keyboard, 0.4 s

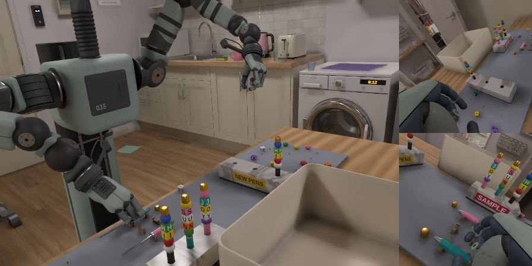R -173 380 589, 29 90 31, 74 0 -68, 14, tips 14 21 91, 14 58 92, 5 36 62, -8 34 55. L 132 193 936, -32 94 -13, -39 0 92, 12, tips 14 -22 91, 14 -57 92, 5 -37 63, -8 -34 56. Base. Camera 410, -3 32 95, 100 8 0

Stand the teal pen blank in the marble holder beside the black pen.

R> f11
